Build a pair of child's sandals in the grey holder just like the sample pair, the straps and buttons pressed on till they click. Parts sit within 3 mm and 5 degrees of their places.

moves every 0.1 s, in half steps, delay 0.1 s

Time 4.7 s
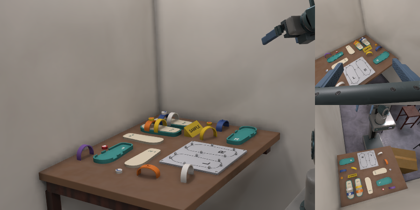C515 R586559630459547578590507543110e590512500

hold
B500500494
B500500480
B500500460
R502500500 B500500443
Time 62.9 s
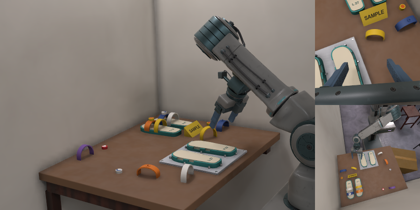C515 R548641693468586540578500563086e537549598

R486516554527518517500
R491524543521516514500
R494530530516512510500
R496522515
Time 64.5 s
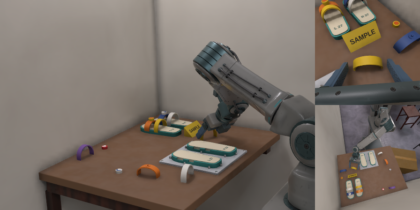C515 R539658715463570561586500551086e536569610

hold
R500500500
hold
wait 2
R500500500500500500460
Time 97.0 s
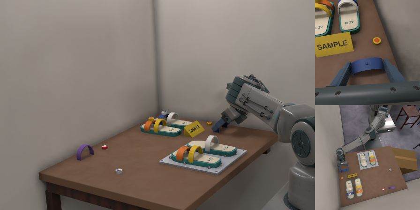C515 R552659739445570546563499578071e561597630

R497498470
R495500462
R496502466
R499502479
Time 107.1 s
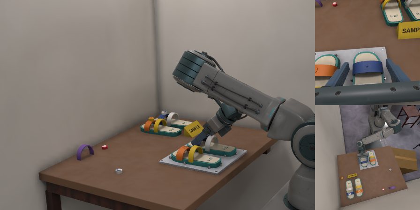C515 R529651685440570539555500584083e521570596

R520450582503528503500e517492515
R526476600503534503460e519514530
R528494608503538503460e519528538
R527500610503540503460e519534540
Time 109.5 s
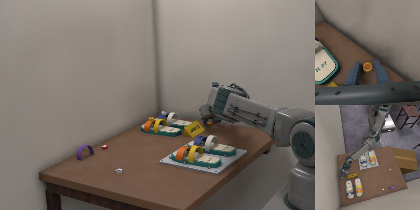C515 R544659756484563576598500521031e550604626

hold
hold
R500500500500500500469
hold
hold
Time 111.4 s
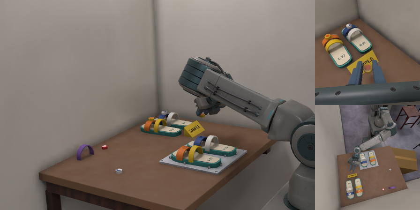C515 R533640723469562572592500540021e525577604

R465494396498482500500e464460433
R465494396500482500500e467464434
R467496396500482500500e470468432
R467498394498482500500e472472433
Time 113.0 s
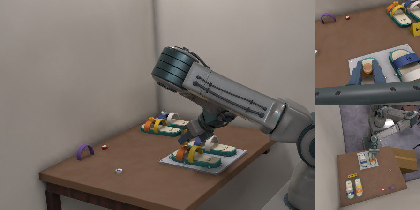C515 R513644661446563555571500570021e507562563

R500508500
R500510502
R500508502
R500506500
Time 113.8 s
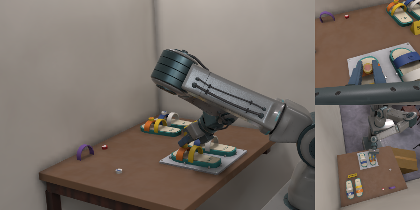C515 R513646661445563556571500570021e507564564

hold
R500510500497502497500
R500516498
R500522498495500497500
R500528498
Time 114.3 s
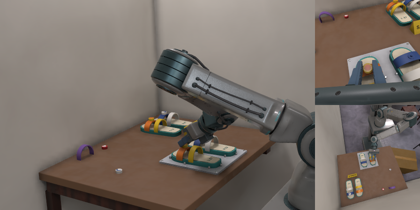C515 R513646661446563556572500569021e507564564

R500528498495500495500
hold
hold
R500514500497500497500
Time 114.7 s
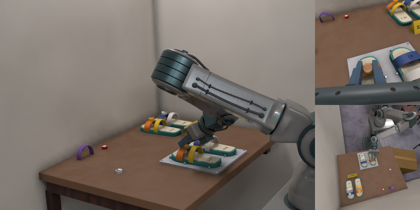C515 R513646661446563556572500569021e507564564

R500504500499500498500
R500498500e499500496
R500494500
R500492500500500500500
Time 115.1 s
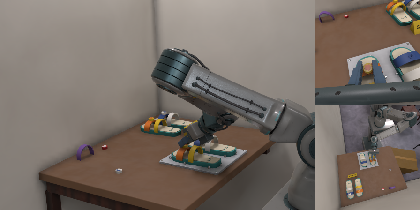C515 R513646661446563556572500569021e507564564

hold
hold
hold
R500502500
R500506500
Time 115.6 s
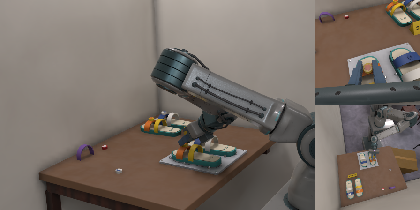C515 R513645661446563556572500569021e507563563

hold
R500504500500500500513
hold
hold
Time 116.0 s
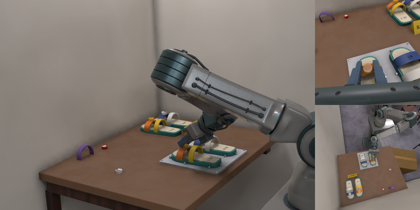C515 R513646661446563556572500569034e507564564

hold
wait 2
R495478497500504500500
R487458495500510500500
R471454491498520500500e504464437
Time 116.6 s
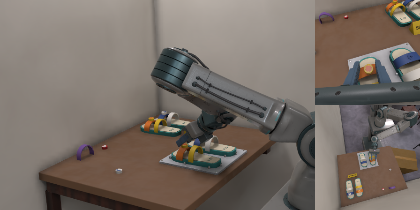C515 R513644661447563557573500568034e507563563

R458468487498530500500
R446482484499536498500
R447488482499540498500
R449496483497540497500
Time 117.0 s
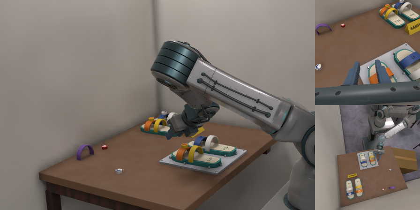C515 R504638658461564566586500551034e507556548

R449500483496538499508
R451502483496538499500
R451502481498538500500
R449502481498538500500
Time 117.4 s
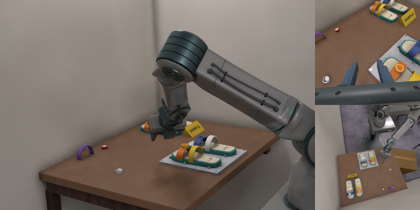C515 R493638654480567572597501526042e511550540

R449502481498538500500
R451500483496538499500
R452504479496538499500
R450506479496540499500
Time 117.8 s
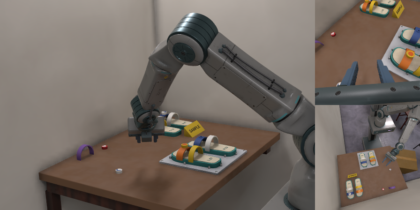C515 R483638650500568573600501499042e517542548

R450512477496540499500
R450512477496538501500e474542530
R450514477498538501500e475546539
R450516477498538501500e475554549
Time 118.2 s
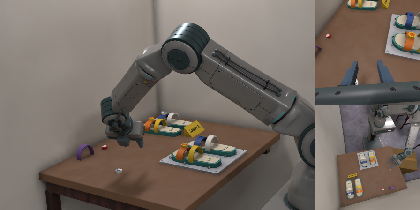C515 R472640645520570569596501472042e514548555

R448522478498538501500e474566553
R448530476498536501500e472578553
R452538477498534501500e470590552
R465546483498528500500e476588543
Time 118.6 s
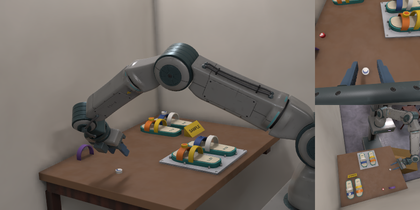C515 R461645640536571560585501448042e509561565

R478548490498518500500e485572533
R489532495500508502500
hold
hold
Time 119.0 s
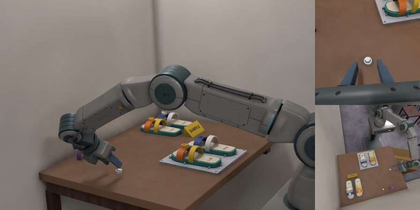C515 R457653638543572555579500438042e505575572

hold
R506512508500500498500
R512522516
R517528521
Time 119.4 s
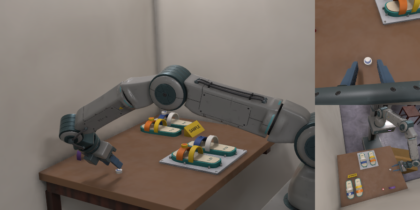C515 R458655639543571555579500438042e505575572

R515524520
R512518516
R508514510
R505506505
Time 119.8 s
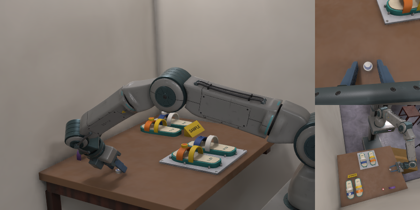C515 R461659643543571555579500438042e505577574

hold
hold
hold
R500500500498500500460
R500500500498500500460
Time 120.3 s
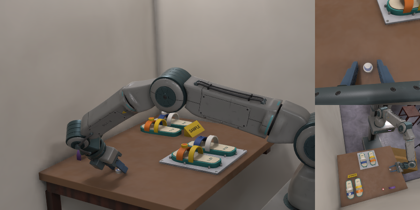C515 R461660643543571555579500438042e505578575

R502502500500500500473
hold
hold
hold
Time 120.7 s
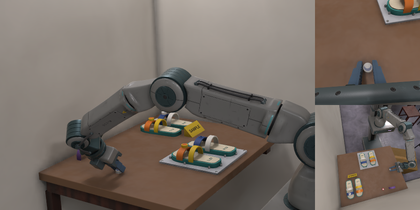C515 R461660643543572555579500438021e505577575

R503478503500498500500
R509454506500492500500
R519438515500480500500
R529444524500468500500
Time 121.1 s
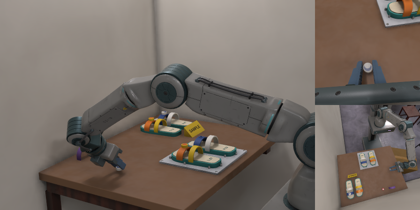C515 R462655644542571556580500440021e507573574

R536456530500464500500
R536466528500462500500
R536476528500462500500
R535480525500460500500
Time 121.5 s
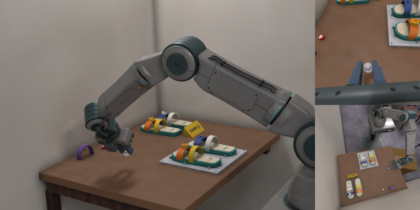C515 R468646649527571564592500461021e515555573

R535482525500462500500
R535484525500462500500
R534488527500462500500
R535490525500462500500
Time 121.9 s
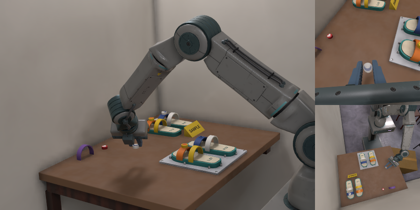C515 R475642655509571569599500488021e523543572

R535490525500462500500
R535490524500462500500
R530494520500466500500e507484481
R527496517500472500500e507488489
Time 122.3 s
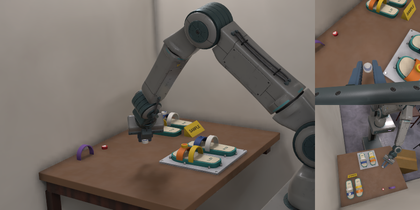C515 R483640660490571569599500515021e529537572

R523498514500474498500e528484518
R528498518500472498500e566474558
R532496521500468500500e594472582
R532494521500464502500
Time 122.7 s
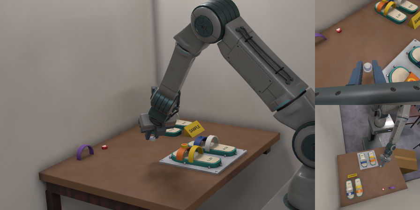C515 R488640663477572566594499534021e535533575

R532494521500460502500
R534492521500460500500
R533494523500460500500
R534496521500460500500
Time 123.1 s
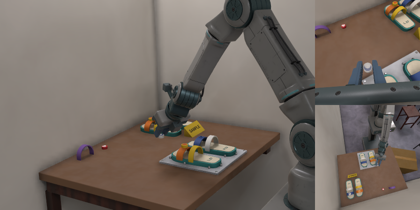C515 R495639667461572557582500557021e558530592

R538498522500460500500
R538498520500460500500
R536500520500460502500
R538500520500460502500
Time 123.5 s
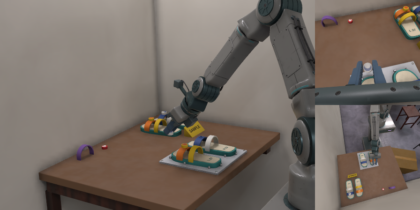C515 R503638671447572544564499577021e582534605

R540500523500460502500
R540500521500460500500
R539500518500462500500
R539500518500462500500e581572529
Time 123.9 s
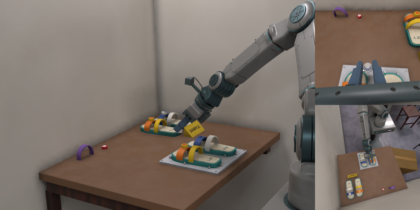C515 R510638675436572528539500592021e605545614

R541502519500462500500e572574527
R543506519500462500500e556572525
R541506517500460502500e538566522
R539508516500460500500e526564521
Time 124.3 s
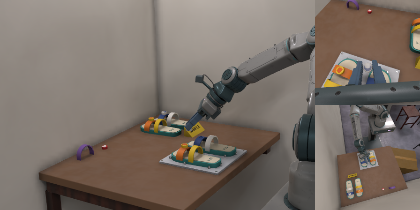C515 R519638679431572510513499599021e619559620

R541510517500462500500
R534518513500470500500
R525526508500478500500
R513524505500486500500
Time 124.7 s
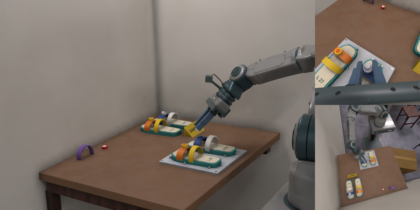C515 R527641683430571492488499599021e623571624

hold
hold
hold
R499506496
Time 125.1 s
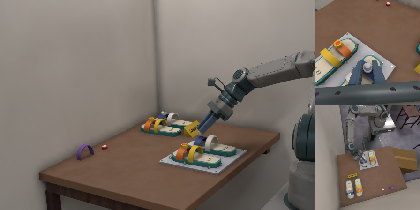C515 R529644683431571487481499598021e622575625

R499512496498498500500
R499512496
R498508500
R499506498
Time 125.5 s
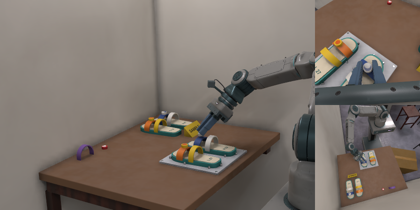C515 R528645683431571486480500598021e622576626

R500506500
R500506500
R500506500
R500506500
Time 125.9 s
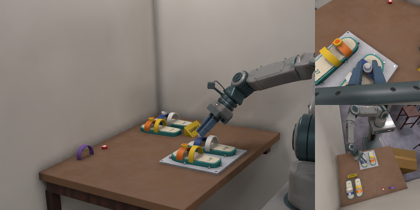C515 R528646683431571486480500598021e622577626

hold
R500506500500500498500
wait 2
R500512500500500498500
R500516500501500496500
R502522500501500494500
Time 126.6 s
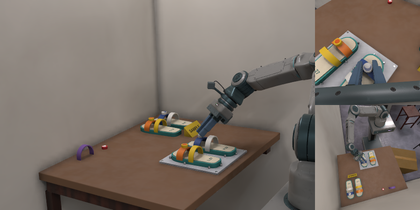C515 R528646683431571487480499598021e622577626

R502528500
R502528500
hold
R502528500500500494500
hold
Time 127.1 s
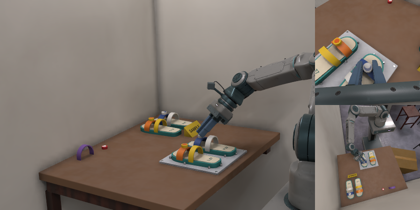C515 R528647683431572487480499598021e622577626

R502526500
R500514500499500498500
R500504500498500500500
R500498500
R500494500500500500500
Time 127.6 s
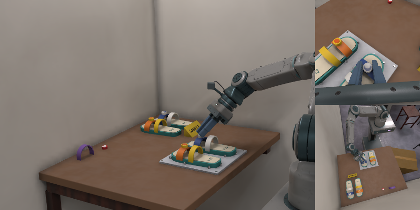C515 R528647683431571487480500598021e622576626

hold
R500496500
hold
hold
R500502500
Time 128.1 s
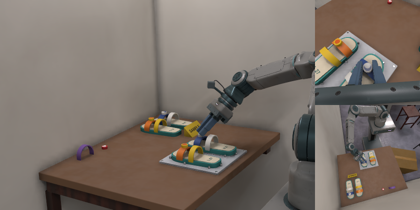C515 R528646683431571487480500598021e622576626

R500504500
hold
R500502498500500500513
hold
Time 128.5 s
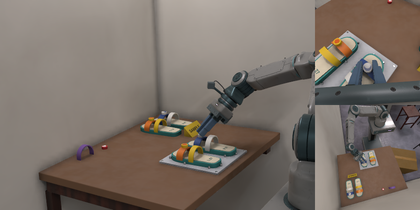C515 R528646683431571487480500598021e622576626

hold
hold
R500496500
R500478500e503494497
R500452500500500500540e502480492
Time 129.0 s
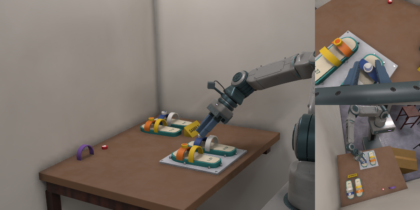C515 R528646683431571487480500598034e622576626

R508426502500500500540e503464486
R515412504500500500540e505454481
R526422505500500500536e509462482
R528442505e512474485
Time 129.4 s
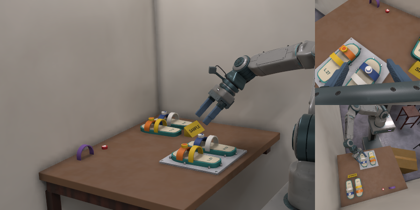C515 R530631683431571487481499598100e623569623

R520470503
R508488502
hold
R498500500
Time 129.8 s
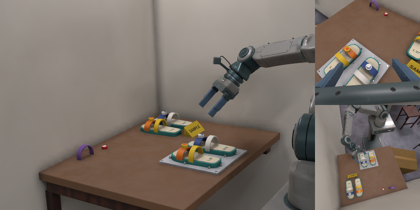C515 R534625684431571487481500598110e624566621

hold
hold
hold
hold
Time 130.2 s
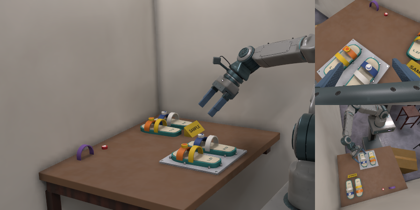C515 R534625684431571487480500598110e624566621

hold
hold
hold
hold
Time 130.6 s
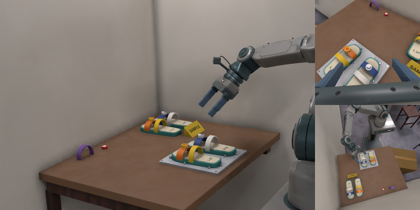C515 R534625684431571487480500598110e624566621

done
